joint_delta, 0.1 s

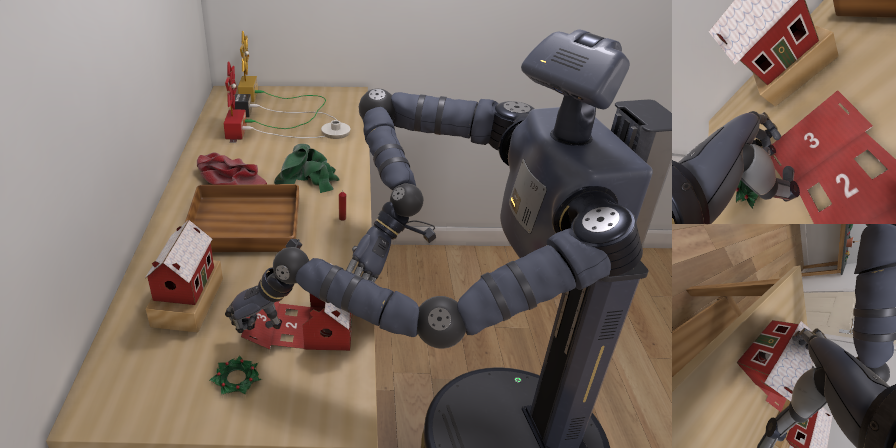R joints 92 29 -108 124 34 -63 20, 495 -26 98, 62 -29 -73, 24 95 -17, 96, tips 15 -36 106, 21 129 107, 4 131 107, -13 130 105, -31 124 85. L joints 64 7 -55 55 39 -66 21, 712 37 37, -6 2 -100, -95 30 6, 29, tips 17 -17 106, 16 -78 108, 6 -44 75, -10 -40 66, -21 -39 60. Torso joints 645. Base. Camera 679 1046 1022, -12 -81 -58, -99 15 -1

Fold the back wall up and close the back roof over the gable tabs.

R500498499497502497500500t500500500i500500500m500500501r500500500l499501499 L496523505560498471521499t500500500i500504499m500500500r500500500l500500500 B500500500
